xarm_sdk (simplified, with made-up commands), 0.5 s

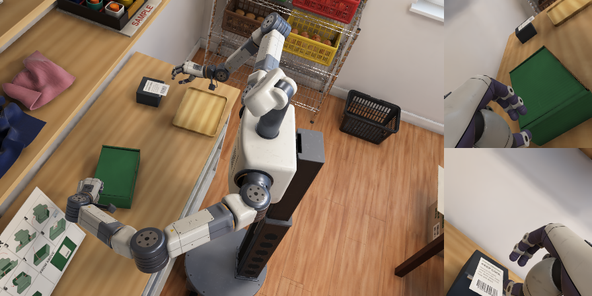R 402 -533 1028, 60 -5 -79, 79 -6 61, 26, tips 15 26 125, 24 67 125, 7 68 125, -10 40 66, -21 39 60. L 602 120 1002, 1 -24 -97, -5 97 -24, 20, tips 15 -29 124, 23 -64 125, 6 -64 125, -10 -40 66, -21 -39 59. Base. Camera 275 860 2366, -7 -61 -79, -98 -9 15
right.set_servo_cartesian([401.8, -533.4, 1027.5, 142.6, 0.1, 85.4])
right.set_gripper_position(233)
right.move_thumb(14.7, 26.1, 124.7)
right.move_index(23.7, 67.1, 125.3)
right.move_middle(6.6, 67.8, 125.1)
right.move_ring(-9.7, 40.3, 66.4)
right.move_little(-21.4, 38.9, 60.1)
left.set_servo_cartesian([601.9, 120.5, 1002.0, -166.2, 0.2, -177.2])
left.set_gripper_position(176)
left.move_thumb(14.8, -29.2, 124.4)
left.move_index(23.4, -64.1, 125.1)
left.move_middle(6.3, -64.1, 125.1)
left.move_ring(-9.7, -40.5, 65.6)
left.move_little(-21.0, -38.7, 59.3)
base.move(0.0, 0.0, 0.0)

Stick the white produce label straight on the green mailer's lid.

right.set_servo_cartesian([398.2, -544.2, 1027.6, 142.4, 0.3, 85.1])
right.set_gripper_position(229)
right.move_thumb(14.6, 26.2, 124.7)
right.move_index(23.6, 66.6, 125.5)
right.move_ring(-9.7, 40.3, 66.7)
right.move_little(-21.1, 39.0, 60.4)
left.set_servo_cartesian([602.2, 120.6, 1001.6, -166.2, 0.2, -177.2])
left.move_thumb(14.6, -29.0, 124.4)
left.move_index(23.4, -63.7, 125.1)
left.move_middle(6.1, -63.6, 125.1)
left.move_ring(-9.8, -40.9, 65.1)
left.move_little(-20.7, -38.7, 59.3)
